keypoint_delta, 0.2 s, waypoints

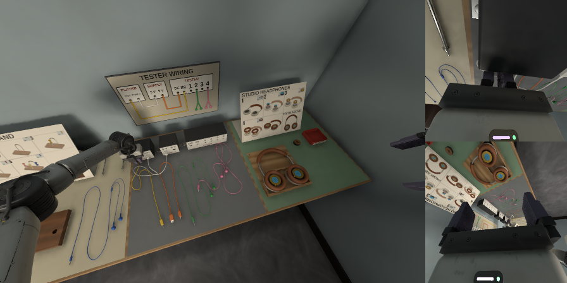R 480 314 156, -16 96 23, -20 20 -96, 94. L -405 686 370, 0 100 0, 96 0 27, 11. Base. Head 0 54. Camera 736, 0 81 58, 100 0 0

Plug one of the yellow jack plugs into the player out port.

R500500500 L500499498513500505487500498 B500500500
